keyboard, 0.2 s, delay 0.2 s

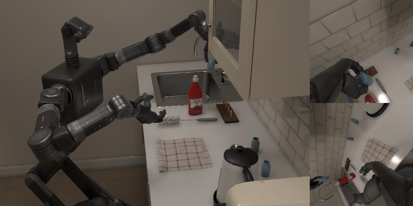R -23 696 1380, 34 0 94, 54 82 -19, 64, tips 15 7 124, 24 86 126, 6 86 125, -10 40 66, -21 39 60. L 258 644 1750, -18 95 -26, -98 -19 -2, 30, tips 15 -23 124, 24 -69 126, 6 -67 125, -10 -42 56, -22 -42 51. Base. Camera 1875, -2 45 90, 100 4 0

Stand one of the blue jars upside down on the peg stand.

L> d20 f30 w21 i5 e2 l4 x14 thumb 1 0 0 index -1 1 -1 little 0 -1 -1
